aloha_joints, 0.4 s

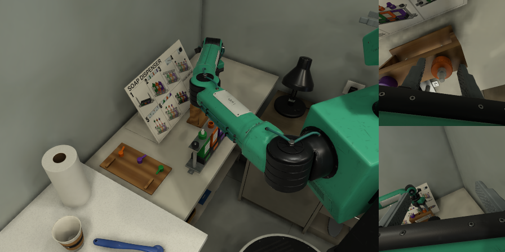R joints 58 110 -55 134 -25 0 -42, 500 -388 531, 89 46 -7, 43 -87 -22, 110. L joints 80 8 -93 41 -93 79 40, 781 100 145, 0 0 -100, 11 -99 0, 55. Torso joints 794. Base. Camera -261 656 1136, 62 -27 -74, -39 -92 1
[1.396, 0.139, -1.623, 0.716, -1.631, 1.387, 0.692, 0.50, 1.012, 1.923, -0.953, 2.344, -0.429, 0.003, -0.733, 1.00, 0.794, 0.000, 0.000, 0.000]

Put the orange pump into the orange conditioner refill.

[1.392, 0.137, -1.624, 0.712, -1.632, 1.383, 0.690, 0.14, 1.012, 1.922, -0.953, 2.344, -0.429, 0.003, -0.734, 1.00, 0.794, 0.000, 0.000, 0.000]
